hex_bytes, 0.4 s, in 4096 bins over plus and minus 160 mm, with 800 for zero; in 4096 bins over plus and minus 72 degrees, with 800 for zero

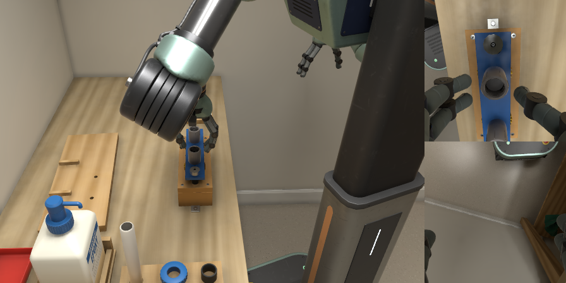R 368 563 1191, 0 100 0, -93 0 -38, 126, tips 0 -75 146, 12 74 147, -12 74 147. L -40 594 802, 0 100 0, -100 0 5, 45, tips 0 29 146, 12 -33 147, -12 -33 148. Base. Camera 751, 1 59 81, 100 -1 0

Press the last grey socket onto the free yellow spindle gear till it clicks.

8008008008008008000008008008008008008008008008008067F28E6800800800B72800800800800800800800800800800800800
